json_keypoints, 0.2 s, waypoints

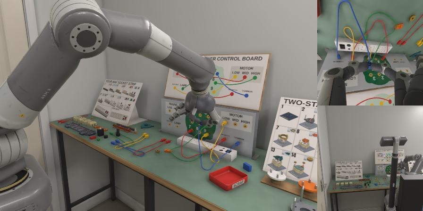R 736 -140 153, 47 29 -83, -31 94 16, 4, tips 0 -16 159, 30 122 159, 0 11 160, -30 124 158. Base. Camera 47 -651 416, 65 73 -22, 75 -66 -1
{"arm": {"points": [679.0, -175.4, 252.4, 739.7, -151.5, 151.0, 732.3, -128.9, 154.7], "thumb": [0.0, -16.1, 158.7], "index": [30.3, 121.8, 158.8], "middle": [0.0, 11.3, 160.3], "ring": [-30.3, 123.6, 157.7]}, "base": [0.0, 0.0, 0.000]}

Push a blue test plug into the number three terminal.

{"arm": {"points": [679.0, -175.4, 252.4, 739.1, -149.6, 151.3, 732.9, -130.8, 154.4], "thumb": [0.0, -1.9, 149.2], "index": [30.3, 123.1, 157.6], "middle": [0.0, -10.0, 145.3], "ring": [-30.3, 126.2, 155.1]}, "base": [0.1, 0.0, 0.000]}
